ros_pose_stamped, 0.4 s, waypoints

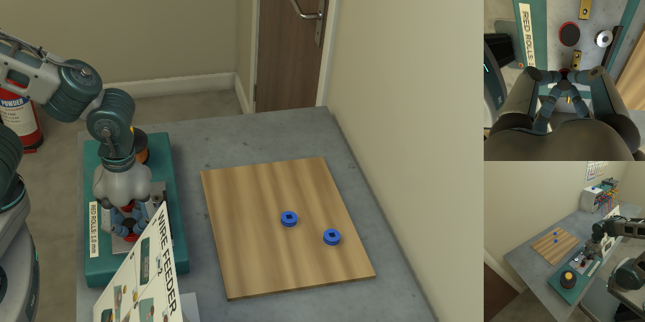R 362 93 98, 0 0 -100, 76 -65 0, 21, tips 0 -20 157, 21 0 157, 0 19 158, -19 0 157. Base. Camera 397 -698 959, 17 72 -67, 98 -21 2
pose: {position: {x: 0.3617, y: 0.0927, z: 0.0976}, orientation: {x: 0.907, y: 0.421, z: 0.001, w: 0.002}}
gripper: {position: 0.0209}
thumb: {thumb_x: 0.0000, thumb_y: -0.0205, thumb_z: 0.1575}
index: {index_x: 0.0208, index_y: 0.0000, index_z: 0.1568}
middle: {middle_x: 0.0000, middle_y: 0.0194, middle_z: 0.1579}
ring: {ring_x: -0.0194, ring_y: 0.0000, ring_z: 0.1572}
base: {forward: 0.0000, left: 0.0000, turn_left: 0.000}

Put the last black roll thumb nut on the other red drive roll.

pose: {position: {x: 0.3618, y: 0.0920, z: 0.0965}, orientation: {x: 1.000, y: 0.008, z: 0.002, w: 0.001}}
gripper: {position: 0.0064}
thumb: {thumb_x: 0.0000, thumb_y: -0.0094, thumb_z: 0.1526}
index: {index_x: 0.0048, index_y: -0.0010, index_z: 0.1488}
middle: {middle_x: -0.0010, middle_y: 0.0007, middle_z: 0.1488}
ring: {ring_x: -0.0024, ring_y: -0.0010, ring_z: 0.1492}
base: {forward: 0.0002, left: 0.0000, turn_left: 0.000}
